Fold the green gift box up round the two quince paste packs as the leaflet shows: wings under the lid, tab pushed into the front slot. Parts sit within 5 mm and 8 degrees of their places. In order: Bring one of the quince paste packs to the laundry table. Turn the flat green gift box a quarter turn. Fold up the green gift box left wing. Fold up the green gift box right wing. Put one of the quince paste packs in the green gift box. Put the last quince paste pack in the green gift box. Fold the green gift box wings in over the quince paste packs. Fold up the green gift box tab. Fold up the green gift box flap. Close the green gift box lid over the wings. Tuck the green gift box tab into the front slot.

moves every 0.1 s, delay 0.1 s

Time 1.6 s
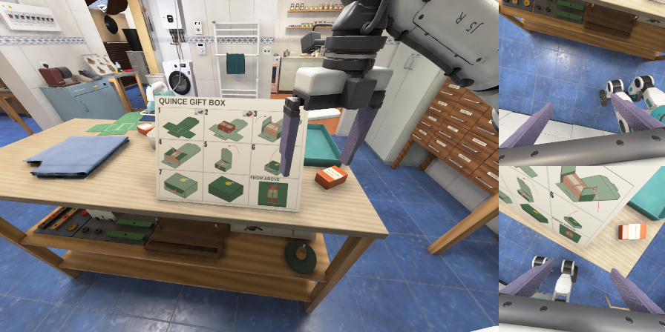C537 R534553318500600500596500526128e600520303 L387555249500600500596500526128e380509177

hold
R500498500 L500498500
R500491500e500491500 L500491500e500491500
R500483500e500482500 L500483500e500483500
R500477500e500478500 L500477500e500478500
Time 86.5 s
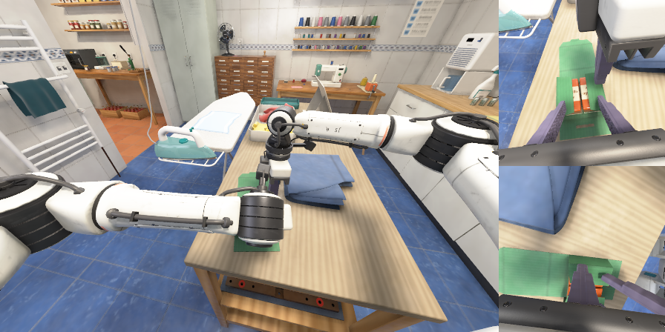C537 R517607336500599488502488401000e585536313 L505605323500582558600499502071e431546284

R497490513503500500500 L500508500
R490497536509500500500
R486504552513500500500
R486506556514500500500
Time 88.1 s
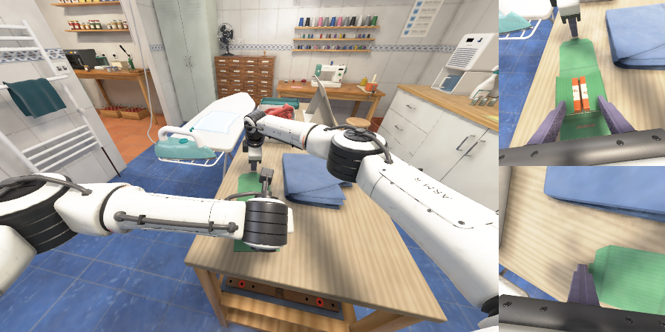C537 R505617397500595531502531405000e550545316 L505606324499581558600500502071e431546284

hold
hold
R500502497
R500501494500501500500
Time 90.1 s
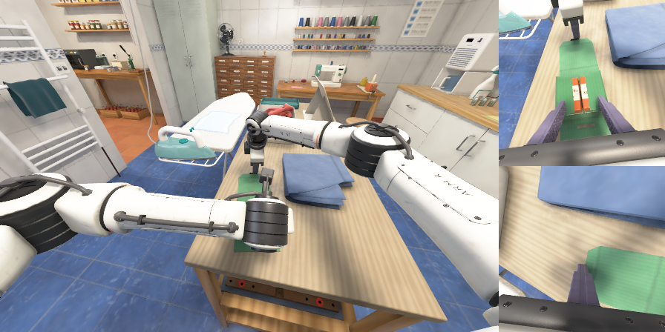C537 R508615392500595531501531405000e559543317 L505606323499581558600500502071e431546284

R518509508
R506513503
R501510501
hold
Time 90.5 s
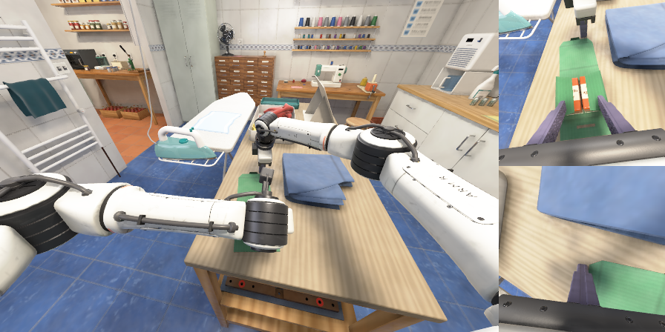C537 R513618394500595531501531405000e562544317 L505606323499581558600500502071e431546284

hold
R501501496498500500500
R501501493496500500500
R500498495
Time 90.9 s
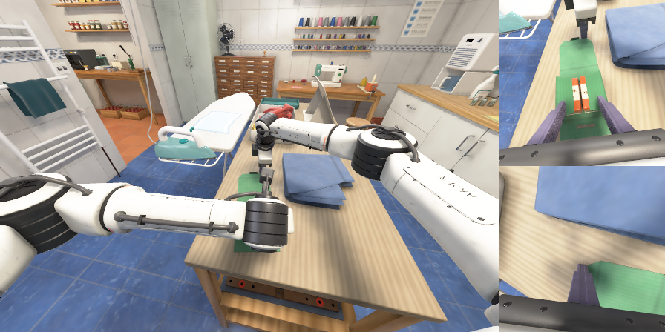C537 R514618393500595530501530405000e563544317 L505606323499581558600500502071e431546284

R500495496
R499490497498500500500
R499487496496500500500
R499481494492500499500
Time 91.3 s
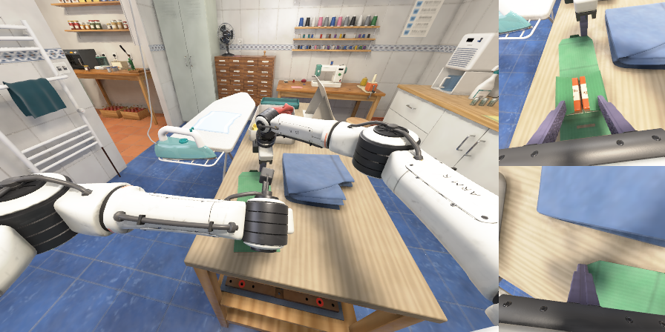C537 R514615393500596528501528404000e563543317 L505606323499581558600500501071e431546284

R499475491489500499500
R499471486487500500500
R499468480486500500500
R499468474486500500500
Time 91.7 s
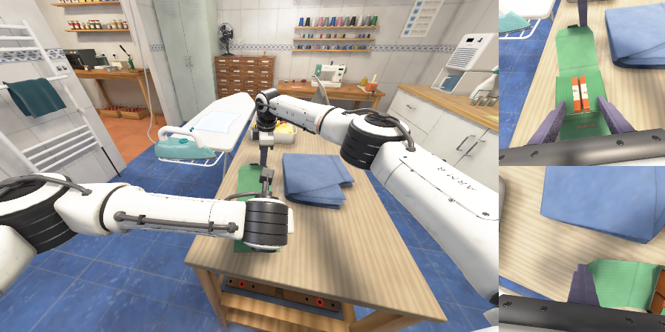C537 R514602389500599513501513401000e555538317 L505606323499581558600500501071e431546284

R499471470486500500500
R499476466485499500500
R499480462485499500500
R499485458487500500500
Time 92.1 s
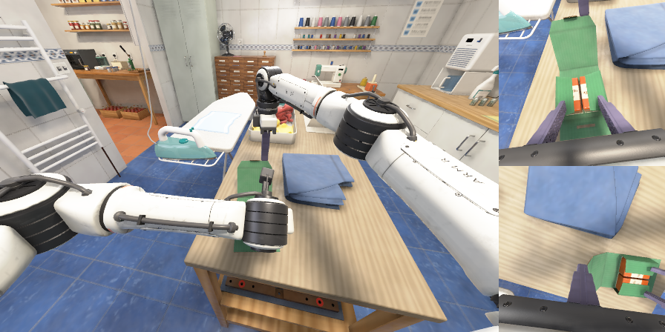C537 R514589376500600493501493400000e550532316 L505606323499581558600500501071e431546284

R499489456490500500500
R499496455494500500500
R499499459e539499498
R499494479500500500500 L499506501502500500500
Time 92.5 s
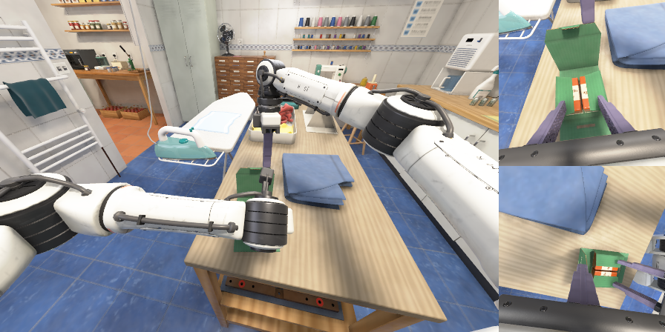C537 R514585357501598483501483402000e563530316 L505606323499581558600500501071e431546284

R499487504502500500500 L499506501505500500500
R497490528504500500500 L499506501505500500500
R495498544506500500500 L499506501504500500500
R494506551508500500500 L499506501504500500500
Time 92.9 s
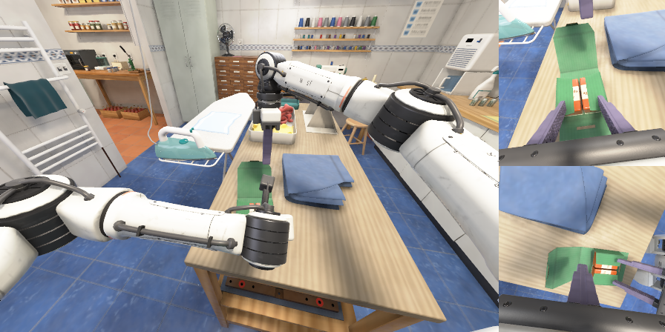C537 R513581362501599487501487401000e565528316 L505607323499577564600500501071e431547284

R492520556514500500500 L499506501505500500500
R489536558519499500500 L499506501506500500500
R489546548518499500500 L499506501506500500500
R488550534514500500500 L499506501505500500500
